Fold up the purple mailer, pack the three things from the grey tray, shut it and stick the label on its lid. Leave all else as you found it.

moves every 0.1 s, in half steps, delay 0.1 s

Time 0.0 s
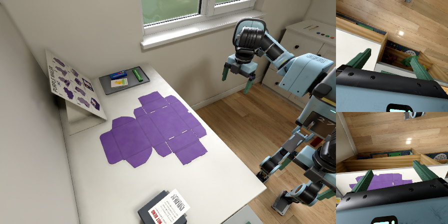C547 R576625410499600501560501420110e606591479 L606645308500600500560500420110e668600263

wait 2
R498502502498502498500
R496504502496504496500
R494506504496504496500
R494506506494506494500e500516508
R492510506490510490500
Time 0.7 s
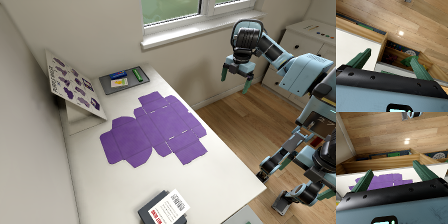C547 R575626411503600497557496418110e605594480 L606645308500600501560500420110e668600263

R490514506488510489500e496534510
R488518506487510487500e496536510
R488518502487512487500e492538506
R486522501485512483500e488546504
R486528497483512481500e486550501
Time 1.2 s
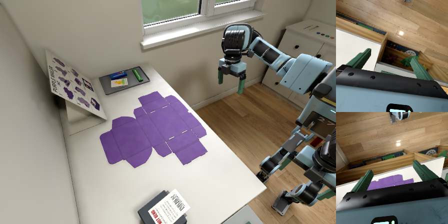C547 R572631412515597483546478414110e603605482 L606645308500600501560500420110e668600263

R486530491483510479500e482556497
R485530483485508479500e476562491
R487532475485506477500
R487534467485504475500e469558475 Le500500502
R488534458487502475500e465556469
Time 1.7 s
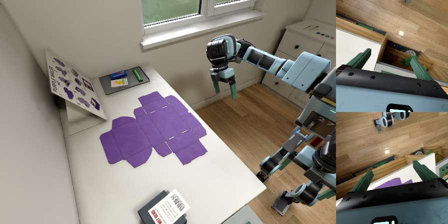C547 R568640407533588467533456416110e597620478 L606645308500600500560500420110e668600263

R490532448489500476500e458550456
R492528440493496476500e456544448
R495524432495494476500e453534440
R499520426497492478500e453526434
R501516424501490482500e455518430
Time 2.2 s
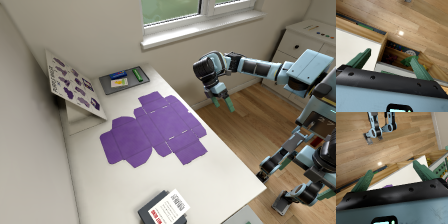C547 R566647391554576463524444421110e585631464 L606645308500600500560500420110e668600263

R503510420505488486500e457504426
R507504418508486488500e457494418
R509500422510486492500e463486419
R513500425514486495500e467480417
R515498431516484499500e473468421
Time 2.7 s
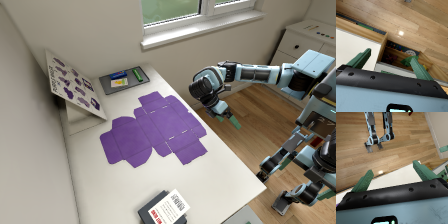C547 R567648372565572475528447420110e576631446 L606645308500600500560500420110e668600263

R515496437516484501500e479460427
R516494445518484505500e483454427
R514492451520486509500e489456430
R512490457520488511500e493452432
R508488462518490511500e500450442
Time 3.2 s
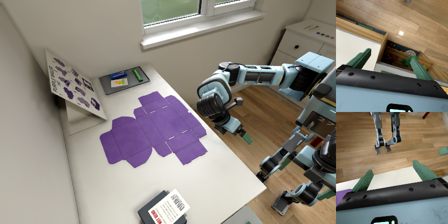C547 R571647356564577497541463417110e571620426 L606645308500600500560500420110e668600263

R505486468519492513500e504448446 Le500500500
R501486474519494515500e506450450 Le500500500
R499484480517494515500e508452454
R499482484515496515500e511454464
R497482486515498513500e513456465
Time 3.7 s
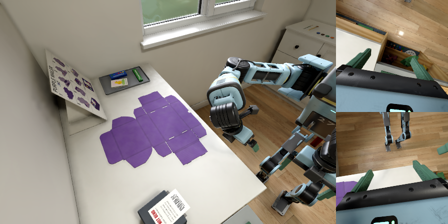C547 R572643349554583515550483415110e572607411 L606645308500600500560500420110e668600263

R496484488513498513500e513462469
R496486490510498512500e513468477
R496488494508500510500e511472482
R496488496506500508500
R496492498504500506500
